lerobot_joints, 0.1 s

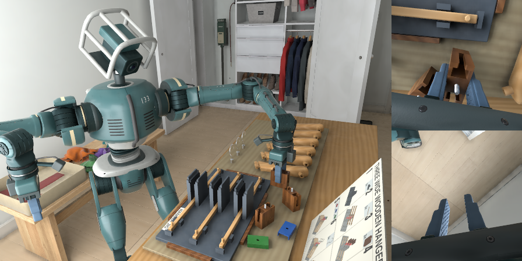R joints 125 75 -114 114 -78 96 -52, 384 -357 170, 1 -1 -100, 100 0 1, 26. L joints 103 64 -110 87 96 -82 48, 486 411 76, 0 0 -100, -45 89 0, 27. Torso joints 348. Base. Camera 1189 -259 678, -82 40 -40, 46 89 -6
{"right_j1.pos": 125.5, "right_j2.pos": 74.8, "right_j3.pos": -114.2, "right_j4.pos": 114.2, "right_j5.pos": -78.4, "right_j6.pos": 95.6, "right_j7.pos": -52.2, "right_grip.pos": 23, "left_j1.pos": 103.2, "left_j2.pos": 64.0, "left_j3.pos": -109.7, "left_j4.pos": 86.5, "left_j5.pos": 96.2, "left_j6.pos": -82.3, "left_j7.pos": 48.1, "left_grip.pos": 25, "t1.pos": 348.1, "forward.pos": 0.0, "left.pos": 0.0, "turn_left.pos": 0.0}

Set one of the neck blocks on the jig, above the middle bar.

{"right_j1.pos": 125.5, "right_j2.pos": 74.8, "right_j3.pos": -114.2, "right_j4.pos": 114.1, "right_j5.pos": -78.3, "right_j6.pos": 95.7, "right_j7.pos": -52.3, "right_grip.pos": 23, "left_j1.pos": 109.2, "left_j2.pos": 62.8, "left_j3.pos": -110.0, "left_j4.pos": 90.2, "left_j5.pos": 98.7, "left_j6.pos": -86.9, "left_j7.pos": 41.8, "left_grip.pos": 0, "t1.pos": 347.3, "forward.pos": 0.0, "left.pos": 0.1, "turn_left.pos": 0.0}
